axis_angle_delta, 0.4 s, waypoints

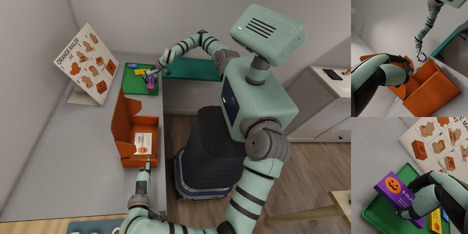R 459 -334 832, -1 -1 -100, 100 0 -1, 40, tips 13 12 105, 18 65 105, 4 65 105. L 467 237 882, 0 -65 -76, 0 76 -65, 0, tips 27 -66 79, 24 -92 102, 5 -33 53. Base. Camera 454 449 1486, -16 -61 -78, -99 7 14

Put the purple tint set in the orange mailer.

right position: -2.2 16.0 3.4; rotation: -0.14 0.98 0.15 2.3; gripper: 2.5; thumb: 0.1 1.6 -0.3; index: -0.1 -1.1 -0.2; middle: 0.0 -0.7 -0.1
left position: 0.0 0.0 0.0; rotation: -1.00 0.06 -0.01 0.1; thumb: 0.1 0.0 0.1; index: 0.0 0.0 0.0; middle: 0.0 0.0 0.0
base: 0.0 0.0 0.0
